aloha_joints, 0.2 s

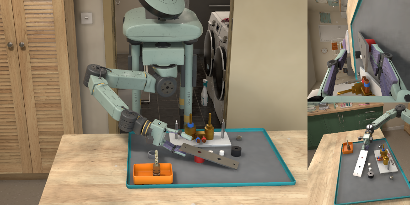R joints 72 106 -100 106 4 36 -2, 770 58 66, 34 90 -27, -9 -25 -96, 54. Torso joints 579. Base. Camera 2307 -104 879, -92 2 -38, 3 100 0
[1.249, 1.842, -1.740, 1.853, 0.073, 0.636, -0.029, 0.45, 0.579, 0.000, 0.000, 0.000]

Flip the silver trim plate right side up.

[1.233, 1.838, -1.744, 1.855, 0.071, 0.616, -0.028, 0.45, 0.579, 0.000, 0.000, 0.000]
